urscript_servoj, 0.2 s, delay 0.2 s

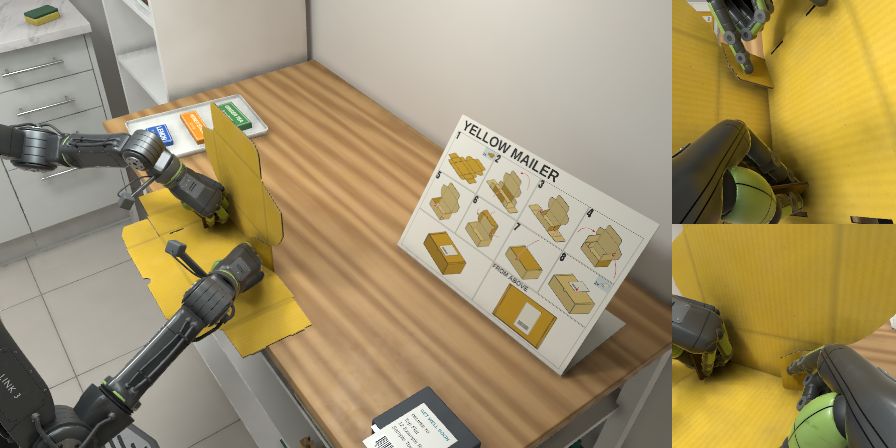R joints 6 23 -9 107 61 -53 10, 470 -109 897, 5 71 -70, 96 15 22, 70, tips 15 -12 123, 16 103 125, 7 43 74, -10 40 66, -21 39 60. L joints 42 24 -55 101 32 -71 -15, 510 53 879, 33 27 -91, -45 89 10, 0, tips 15 -33 126, 21 -46 124, 4 -52 124, -12 -47 122, -25 -48 108. Torso joints 461. Base. Camera 150 -977 1761, 42 64 -65, 83 -55 0
servoj([0.1039, 0.4069, -0.1633, 1.8630, 1.0694, -0.9182, 0.1725]) # right
rq_move(69) # right
set_thumb([0.015, -0.012, 0.123]) # right
set_index([0.016, 0.103, 0.125]) # right
set_middle([0.007, 0.043, 0.074]) # right
set_ring([-0.010, 0.040, 0.066]) # right
set_little([-0.021, 0.039, 0.060]) # right
servoj([0.7330, 0.4171, -0.9598, 1.7616, 0.5506, -1.2330, -0.2556]) # left
rq_move(254) # left
set_thumb([0.015, -0.033, 0.126]) # left
set_index([0.021, -0.046, 0.124]) # left
set_middle([0.004, -0.052, 0.124]) # left
set_ring([-0.012, -0.047, 0.122]) # left
set_little([-0.025, -0.048, 0.108]) # left
set_torso([0.461])
set_base([0.000, 0.000, 0.0000])

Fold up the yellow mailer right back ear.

servoj([0.0588, 0.4853, -0.1011, 2.0470, 1.0686, -1.0062, 0.2384]) # right
rq_move(63) # right
set_index([0.016, 0.108, 0.123]) # right
set_little([-0.021, 0.039, 0.059]) # right
servoj([0.7201, 0.4157, -0.9739, 1.7197, 0.5586, -1.2183, -0.2713]) # left
rq_move(255) # left
set_thumb([0.016, -0.051, 0.120]) # left
set_index([0.020, -0.043, 0.123]) # left
set_middle([0.005, -0.052, 0.124]) # left
set_ring([-0.012, -0.046, 0.121]) # left
set_little([-0.027, -0.049, 0.109]) # left
set_torso([0.460])
set_base([0.000, 0.000, 0.0001])
